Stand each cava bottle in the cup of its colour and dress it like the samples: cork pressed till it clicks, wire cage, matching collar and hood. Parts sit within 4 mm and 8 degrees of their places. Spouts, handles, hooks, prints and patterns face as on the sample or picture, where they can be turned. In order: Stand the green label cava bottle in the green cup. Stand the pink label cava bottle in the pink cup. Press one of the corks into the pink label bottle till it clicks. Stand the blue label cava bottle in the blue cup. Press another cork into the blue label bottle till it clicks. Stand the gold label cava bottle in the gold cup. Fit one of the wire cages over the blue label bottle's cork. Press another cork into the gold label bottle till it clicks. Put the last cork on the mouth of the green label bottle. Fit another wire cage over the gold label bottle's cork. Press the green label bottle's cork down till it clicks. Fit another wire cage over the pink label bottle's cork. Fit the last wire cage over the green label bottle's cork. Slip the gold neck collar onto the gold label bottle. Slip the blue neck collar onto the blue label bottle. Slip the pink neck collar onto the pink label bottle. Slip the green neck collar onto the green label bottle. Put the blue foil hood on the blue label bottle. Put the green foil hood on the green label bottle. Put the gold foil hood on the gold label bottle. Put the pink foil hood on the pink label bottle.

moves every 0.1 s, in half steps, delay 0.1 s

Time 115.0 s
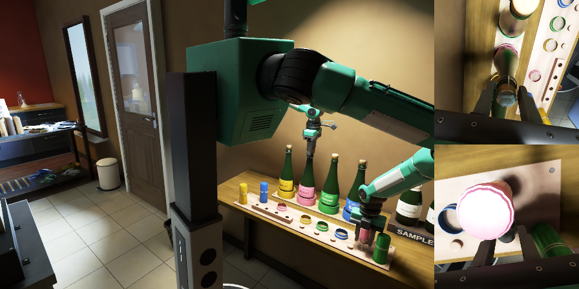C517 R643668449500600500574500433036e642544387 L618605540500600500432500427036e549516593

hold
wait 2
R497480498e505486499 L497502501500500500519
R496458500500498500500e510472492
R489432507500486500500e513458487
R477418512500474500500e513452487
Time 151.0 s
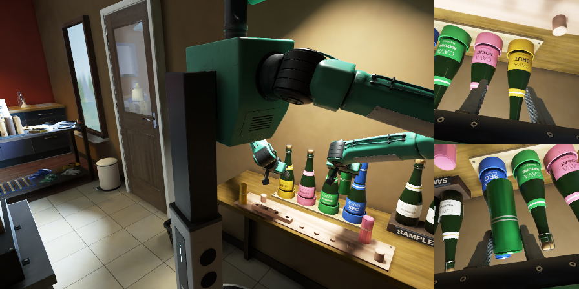C517 R635607484552564556427500568042e642534375 L576626524552565556427500568061e538563580

R477446589 L401532536e409524534
R478454578 L400532538e373532536
R480460565 L400534538e358530531
R485470545 L404532535e357520524
R491480530 L408530533e360510518
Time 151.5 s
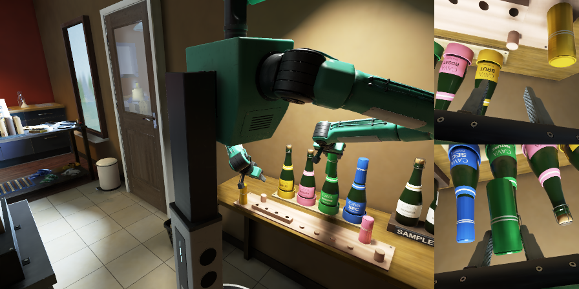C517 R630595505552564556427500568042e648534398 L550636535551565556426500567058e510570589

L421524530e378500513
R499496502 L437520523e413492508
L455516517e452490506
L470510510
L485504502
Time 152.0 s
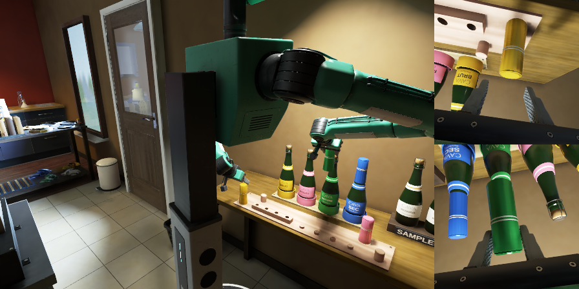C517 R630594508552564556427500568042e648533402 L532642541552565556426500567058e482570592

hold
L498498499
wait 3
R499500497 L501500498
R499500495 L502502497
hold
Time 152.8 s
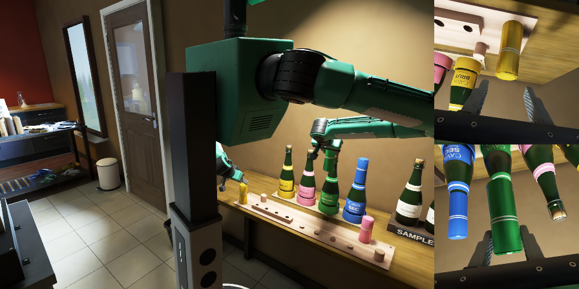C517 R630594508552564556427500568042e648533402 L531642542551565556426500567058e481569593

hold
hold
R500478500 L508506510
R501456503 L517516518500500500497
R506430509 L520526521
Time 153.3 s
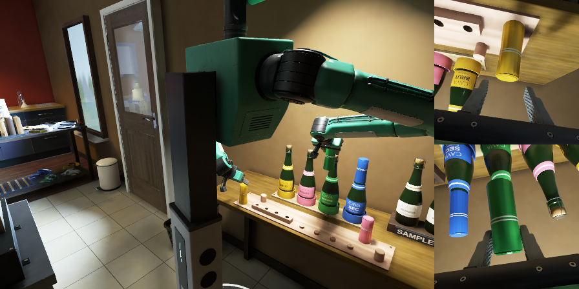C517 R630591508552564556427500568042e648532402 L533643543551565556426500567058e482569593

R512416514 L516532517
R521420524 L509536508501502498497
R530436535498500499500 L502536501
R540464545 L498530496500500500497
R543492549 L499520497
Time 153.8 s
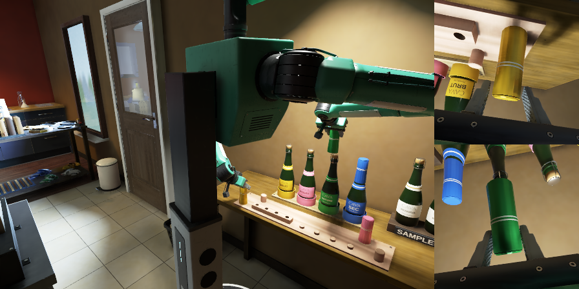C517 R636573515552565556427501568042e651521404 L536653546552564556427500568049e483571592

R534520537 L498510499500500500497
R520540521 L498506499
R508568507 L498502499500500500497
R501586498
R498592496 L499498497500500500497
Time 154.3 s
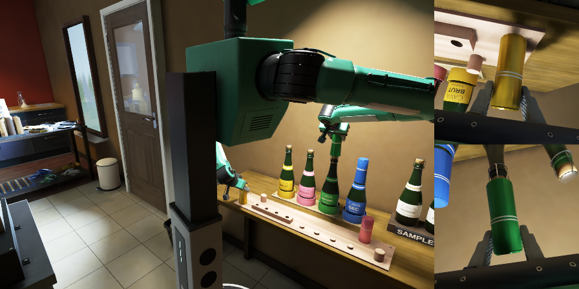C517 R643584522552565556427501568042e650524410 L536655546552564556426500568043e483572590

R498588496
R498574499e489540507
R499554497e491526506 L498498499500500500496
R498538496e494518506 L498498499500500500509
R497526498502500501522 L498496499
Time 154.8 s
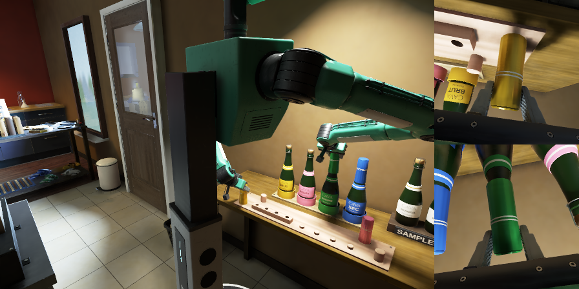C517 R643604522552565556427501568042e647536411 L536655546552564556426500568042e483572590

R498516499 L498480499
R498506499500500500500 L500464500e503484514
L500452500
L501446498
L513436498
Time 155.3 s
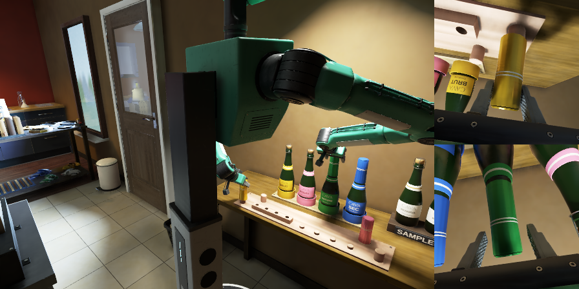C517 R643607522552565556426500568064e647539412 L536647546552565556426500568042e483569593

L526430499
L546426502
R499496495 L561424504e535478516
R489486487 L570424505e545478515
R479476476 L573426502
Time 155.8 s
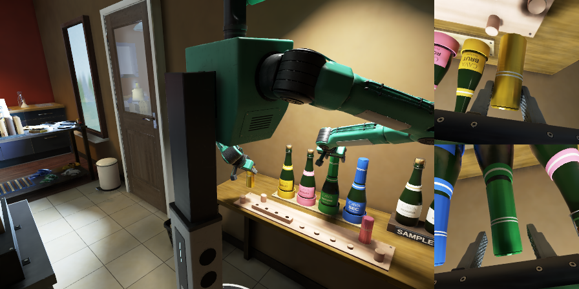C517 R642607521552565556427501568064e647539411 L547628547552565556426500568042e486564597

R475476464500502500500 L573430502
R476484451500504500500 L575430503
R483512436500508500500 L575430503
R493540426500512500497 L576430502
R503560418500514500500 L573432502
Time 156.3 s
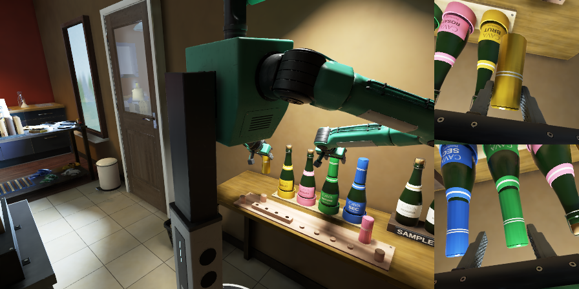C517 R637605509554565554430500571064e647538403 L568609548552564556427500568042e499559599

R512566414500516500500 L571436503e556474504
R519566411500516500500 L558446505
R521566412503516499497 L546456502
R521564412501516498496 L532468501
R523564411500516500500e480512448 L521476501
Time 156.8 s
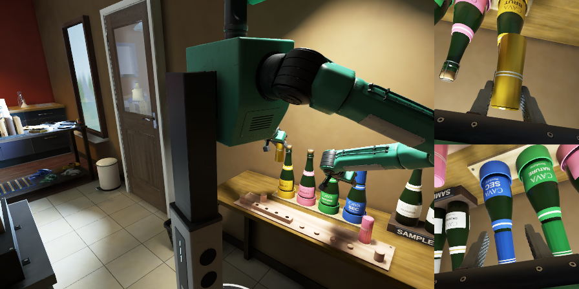C517 R641623486562564546441500580057e641546387 L584595549552564556426500568042e511553600

R526562415500514500500e483506455 L509488501
R526560418500514500500
R520552428500512500500
R517542440500510500500
R513528459500508500500
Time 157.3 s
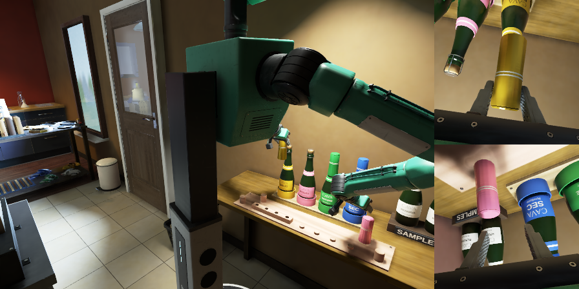C517 R648639464567564538451500587057e635549374 L586593549552564556427500568042e514552600

R507518474500506500500
R503508488
hold
hold
hold
hold
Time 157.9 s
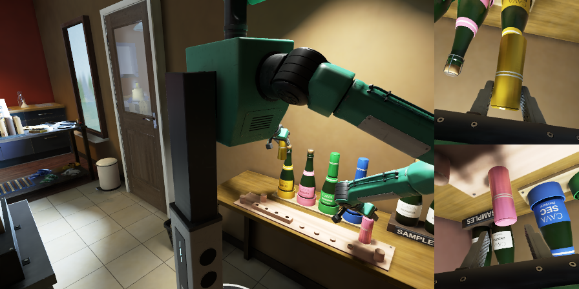C517 R650643459568564535454500589057e634550371 L586593549552564556427500568042e514552600

hold
R497498501 L497498501
R496498502
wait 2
R498498499
R500498500 L497496501
R509504505 L499480502
R521514512500500500497 L501458505
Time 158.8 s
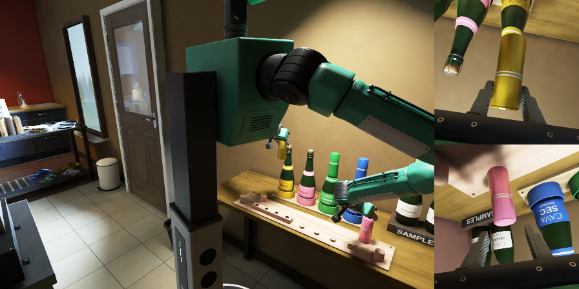C517 R650643460568564536454500589057e634550371 L586592549552564556427500568042e514552600

R525524513 L507432511
R522530511500500500497 L511416516
R513536506 L522420522
R503536502500500500497e500516523 L530438532
R498528499 L538466542
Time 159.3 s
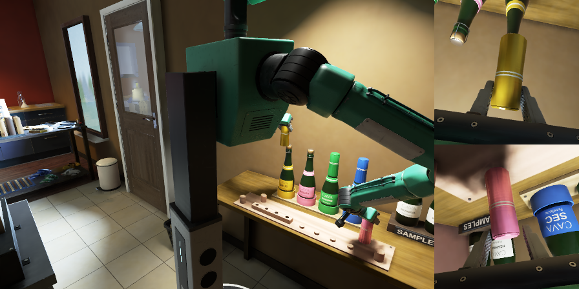C517 R655651462568564535454500589048e634554375 L590574554552564556427500568042e516544603

R497518501500500500497 L539492547
R497512498 L529520536
R497506498500500500497 L517544522
L506570509
R498498499500500500497 L501588503
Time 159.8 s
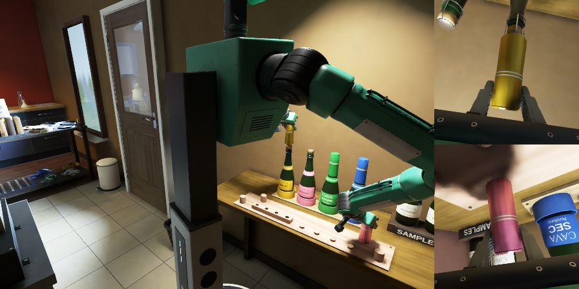C517 R655655462568564535454500589042e633556378 L599578563552564556426500568042e513541606

L498592499
L497588498
R497498501500500500496 L497572498e497524489
R497498501500500500509 L497554498
L498538496
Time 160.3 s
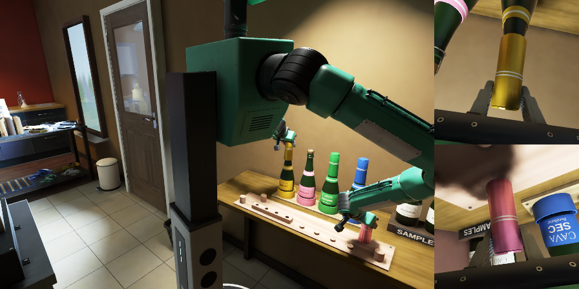C517 R655655462568564535454500589041e633556378 L599601563552564556426500568042e511550602

R498496499 L498526499500500500523
R498480499 L498514499
R498462499 L497506501
R498448499
R497442501
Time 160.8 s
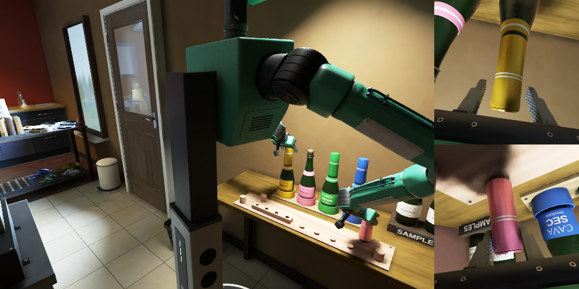C517 R655650462568564535454500589041e634554376 L599606563552564556426500568065e510552601

R490438513
R478438529500498500500 L498498499
R467436548501496498500
R453436563501494498500e518494539 L497496498
R445440572498494499500 L489488491
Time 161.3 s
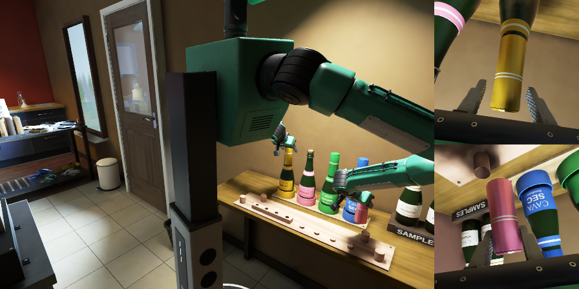C517 R650634470567564537452500588041e636548375 L599606563552564556426500568065e510552601

R443444575498494499500 L478476482
R442446577500494500500 L465470477
R443446575500494500500 L450472474
R443448575500494500500 L430484484
R442448577500494500500e507506581 L412498496
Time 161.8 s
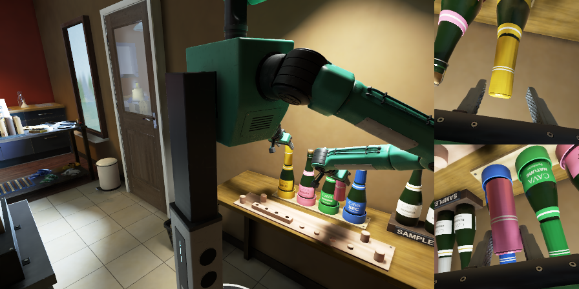C517 R635619490565565540447500585041e640550391 L590600558552564556427500568065e508552602

R443448575501496498500e505504585 L402510508
R443448575501494498500e501504587 L399514516
R441448574500494500500 L403516521
R444448574502494501500 L411514523
R445450572502494501500 L424512522
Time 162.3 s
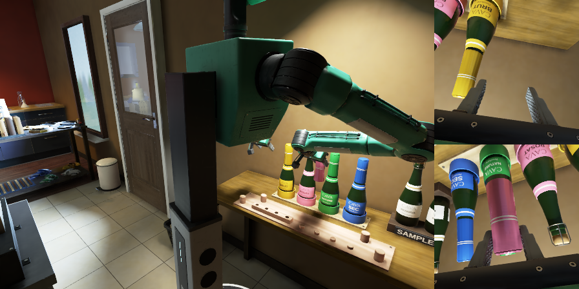C517 R620606512563564543443500582041e641552414 L564604562552564556427501568065e488549606

R448452567500494500500 L440510518
R456458557 L457508514
R464466548500496500500 L472504508
R473476533 L487500502
R484482518 L497498498
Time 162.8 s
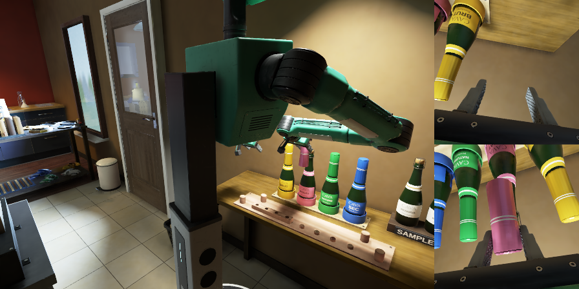C517 R608595528561565546439500580041e637552434 L551606566552564556427501568065e472543607

R493490508
hold
hold
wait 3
R500500493 L502498497
hold
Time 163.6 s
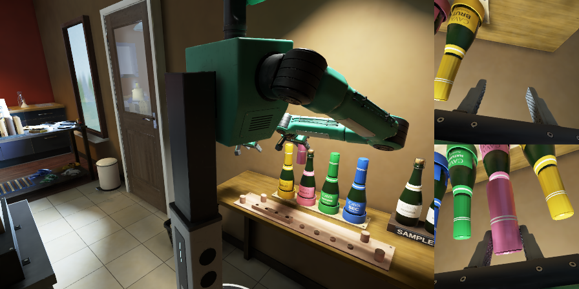C517 R607594530561565546439500579041e636552438 L551606566552564556426500568065e472543607

R500500496 L500498496
hold
hold
R501478498
R503456499
R508430502
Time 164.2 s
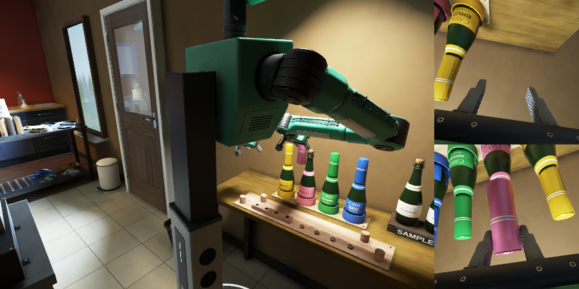C517 R607592530561565546439500579041e636551438 L552606566552564556426500568065e472543607

R515414507
R527418517
R538436526
R546464532
R551490535
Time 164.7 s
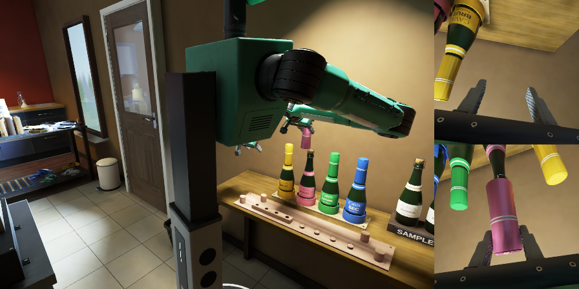C517 R613574534561565546439500580041e640541440 L552606566552564556426500568065e472543607

R541518525
R525542513
R510570503
R502586501
R498594499
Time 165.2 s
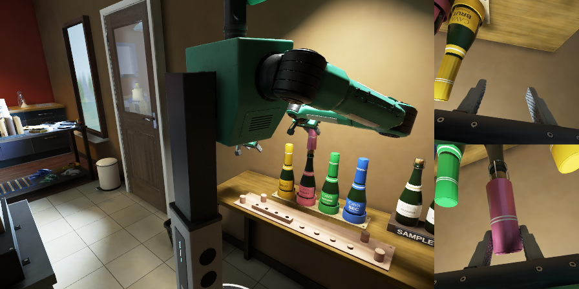C517 R622581541561565546440500580041e640543439 L552606566552564556426500568065e472543607

R499588497
R499572495500500500500
R498554496
R498538496
R499524497500500500523
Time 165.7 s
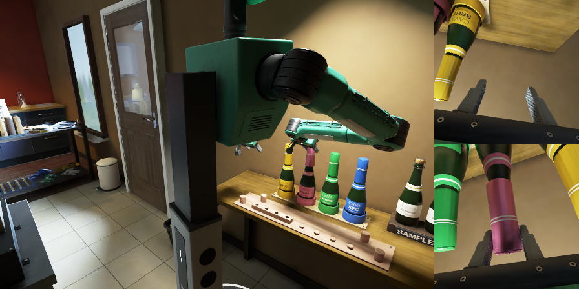C517 R622603541561565546440501580041e636553438 L552606566552564556426500568065e472543607

R499514497
R499506497
R499502497
hold
hold
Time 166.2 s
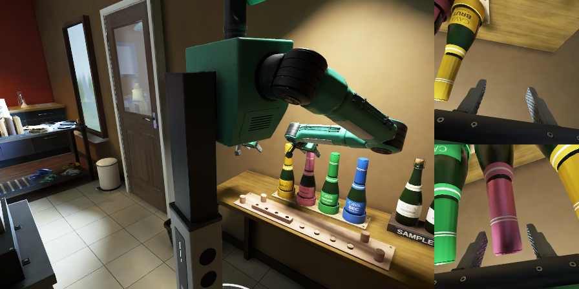C517 R622607541561565546440501580064e635554438 L552606566552564556426500568065e472543607

hold
hold
hold
R499496497
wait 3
R488486488
R477474479
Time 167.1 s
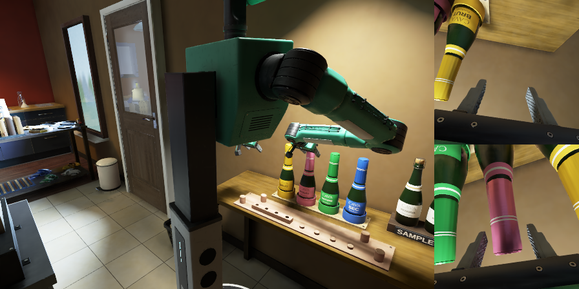C517 R622607541561565546439501580064e635554438 L552606566552564556426500568065e472543607

R468464471
R466462468500498500500
R472468469
R486478468
R508488456500498500500
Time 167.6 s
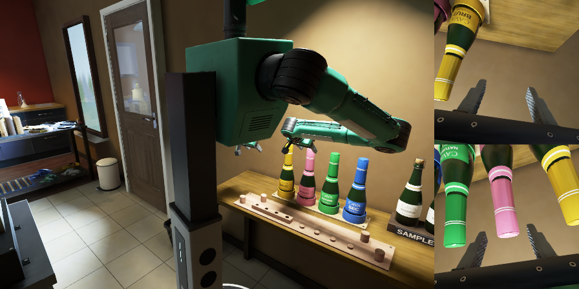C517 R614599534560565546439501579064e636553436 L552606566552564556426500568065e472543607

R527496439500496500500
R546500425500496500500
R556504415501496498500e530470397
R560508412501494498500e525464389
R562510413500494500500
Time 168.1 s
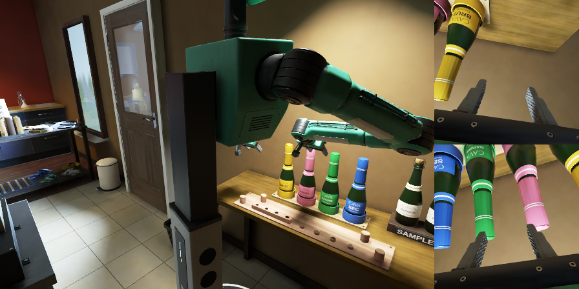C517 R623598518559564548436501577064e642548417 L552606566552564556426500568065e472543607

R562510416500496500500
R562510416500496500500
R562510416500494500500
R563510414500494500500
R562510416502496501500
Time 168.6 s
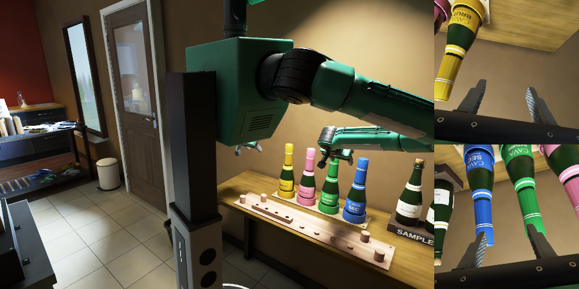C517 R640601495557564551432501574064e644539386 L552606566552564556426500568065e472543607

R562510416500496500500
R564512417500494500500
R563512419500494500500
R560510420500496500500
R556508422500496500500
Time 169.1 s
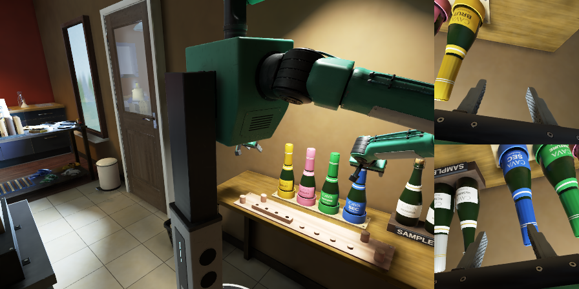C517 R657604473554565554429500570064e637529360 L552606566552564556426500568065e472543607

R549508434500496500500
R539506447
R527504463501498498500
R516502477
R507500488
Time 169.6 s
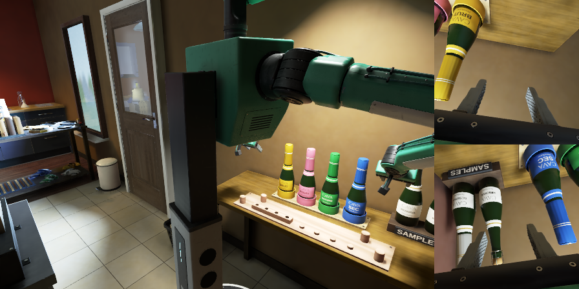C517 R669606456552564556427500568064e629523347 L552606566552564556426500568065e472543607

R500498496
hold
hold
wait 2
R496498502
hold
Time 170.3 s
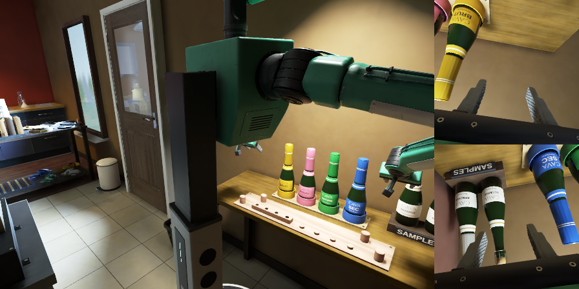C517 R670606455552564556426500568064e629523346 L552606566552564556426500568065e472543607

hold
hold
hold
hold
hold
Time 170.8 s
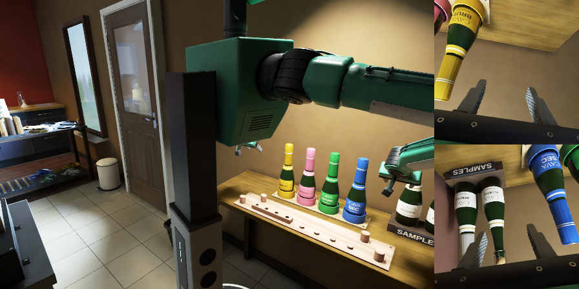C517 R670606455552564556426500568064e629523347 L552606566552564556426500568065e472543607

hold
hold
hold
hold
hold
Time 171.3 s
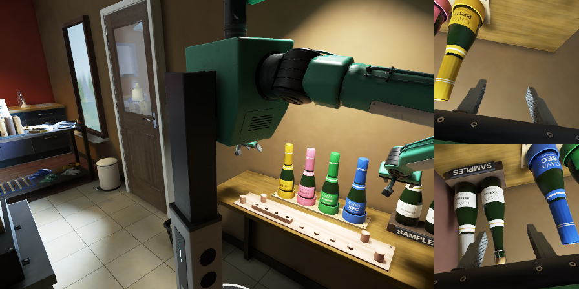C517 R670606455552564556426500568064e629523347 L552606566552564556426500568065e472543607

done
